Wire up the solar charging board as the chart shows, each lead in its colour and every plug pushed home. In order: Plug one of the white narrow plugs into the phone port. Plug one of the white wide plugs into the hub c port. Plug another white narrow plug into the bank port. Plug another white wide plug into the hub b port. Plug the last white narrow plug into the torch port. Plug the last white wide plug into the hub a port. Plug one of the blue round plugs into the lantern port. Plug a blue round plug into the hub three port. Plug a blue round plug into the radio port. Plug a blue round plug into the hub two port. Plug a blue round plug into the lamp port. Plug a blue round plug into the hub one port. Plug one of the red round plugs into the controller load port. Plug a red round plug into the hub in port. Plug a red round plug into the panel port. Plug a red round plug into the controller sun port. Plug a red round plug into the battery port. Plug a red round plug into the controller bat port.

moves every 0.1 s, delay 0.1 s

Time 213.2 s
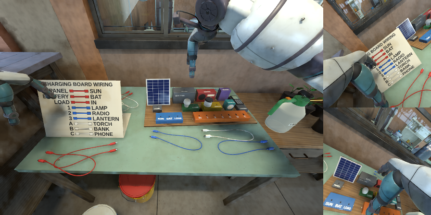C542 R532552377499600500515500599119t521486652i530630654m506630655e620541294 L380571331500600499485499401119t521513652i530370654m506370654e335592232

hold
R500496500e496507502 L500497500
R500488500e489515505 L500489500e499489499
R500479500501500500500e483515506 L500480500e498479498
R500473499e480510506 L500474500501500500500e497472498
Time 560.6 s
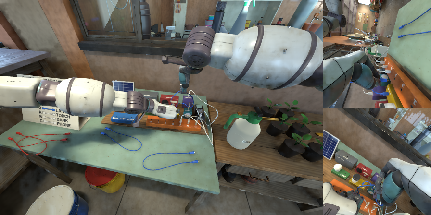C542 R524579368500600500515500599000t524548634i528564636m509555580e625532291 L515618367538567564409515539000t521454654i525433656m509445584e370542313

R500508499 L499508500
hold
hold
hold
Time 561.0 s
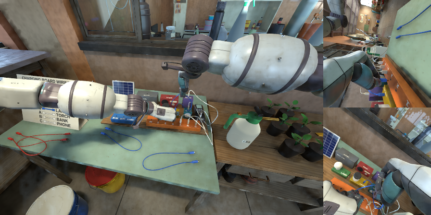C542 R524583368500600500515500599000t524548634i528564636m509555580e625535291 L515621367540567562410518539000t521454654i525433656m509445584e370543313

hold
hold
L501502498497500500500
L500504498494500501500
hold
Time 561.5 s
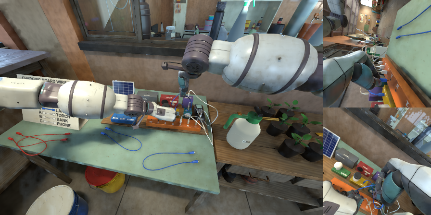C542 R524583368500600500515500599000t524548634i528564636m509555580e625535291 L515622367540568561410518539000t521454654i525433656m509445584e371542314

L501502501t501489497i501509497
L501503501t501490498i501508498m500500499
L502502502
R500500500 L502503502t501491498m501500500
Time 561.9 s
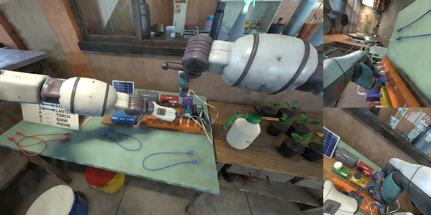C542 R524583368500600500515500599000t524548634i528564636m509555580e625535291 L515623367539571559409519538000t521453654i525433656m509445583e373537316

L503503501m500500501
L501503500
L499504500499500499500
L497505500499500498500
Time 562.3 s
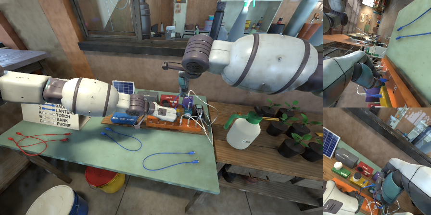C542 R524583368500600500515500599000t524548634i528564636m509555580e625535291 L516624367539571559409519538000t520453654i524432656m509445584e374538316

L497506499499499498500t502490497i502511497m500500499
L498505499499499498500i502512497m500500498
L498504499499500499500t503489497i502513496m500500497
L499503501t504488497i502514496m500499497
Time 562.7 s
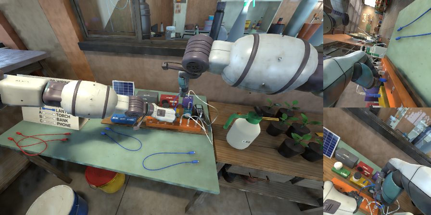C542 R524583368500600500515500599000t524548634i528564636m509555580e625535291 L515625367541570558410522537000t518452654i525432656m509445583e373541315

Lt504487496i502515495m500499497
Lt504485495i503516494
L501504501497500501500t504483494i503517494
L501505503494500502500t504486496i502509497
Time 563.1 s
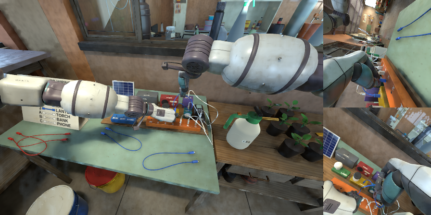C542 R524583368500600500515500599000t524548634i528564636m509555580e625535291 L515625367541571558410522538000t519450653i526439654m509444579e373540316

L501505504t504487497i501507498m500500501
L500506503497500500500t504490498i500504499m500501503
L499507501t504498499i499496501m500501505
L498503501t504498499m500501507
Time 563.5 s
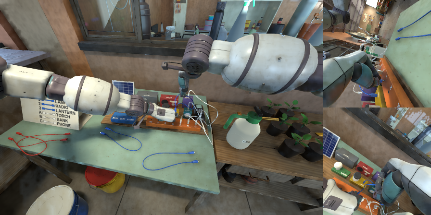C542 R524583368500600500515500599000t524548634i528564636m509555580e625535291 L515627367540574553410523536000t517451654i526439654m509444580e378533319

L498504500500500499500t505497499i500499500m500501508
L499503500499500498500t505489497i501509497m500500504
L499502500499500498500t504487497i501511497m500500498
L499500500499500498500t504491498i501507498
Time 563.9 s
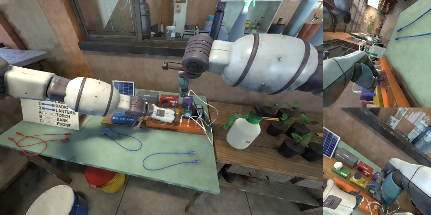C542 R524583368500600500515500599000t524548634i528564636m509555580e625535291 L515629368542574553410525536000t518450653i525436655m509446589e378534319

L500500500500500501500t504495499i501503499m500500496
L502498500501500503500t504498500i500498501m500500501
Lt504498500m500500504
Li499499500m500500506
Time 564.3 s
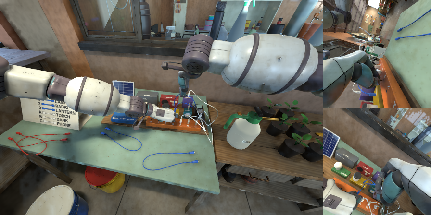C542 R524583368500600500515500599000t524548634i528564636m509555580e626535291 L515628368541574553410525536000t518451654i526437655m509446585e378533319

Lm500500505
hold
Lm500500502
hold
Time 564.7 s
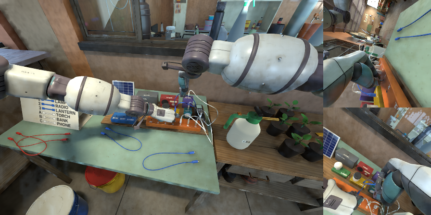C542 R524583368500600500515500599000t524548634i528564636m509555580e625535291 L515628368541574553410524536000t518451654i525437655m509446591e378533319

Lt503497499i500498501m500500501
Lt503498499m500500501
hold
Lt503496499i501502499
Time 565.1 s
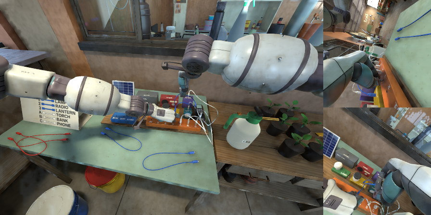C542 R524583368500600500515500599000t524548634i528564636m509555580e625535291 L515628368541574553410524536000t518451654i525435655m509446592e378533319

Lt503495499i501503499m500500498
Li500504499m500500496
hold
Li500503499m500500496
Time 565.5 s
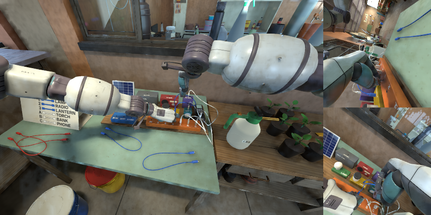C542 R524583368500600500515500599000t524548634i528564636m509555580e625535291 L515628368541574553410524536000t519450653i526434655m509446591e378533319

Lm500500498
Lt502497499i500501500m500500499
Lt502502500i499495501m500500502
Lt502509500i498488501m500500504
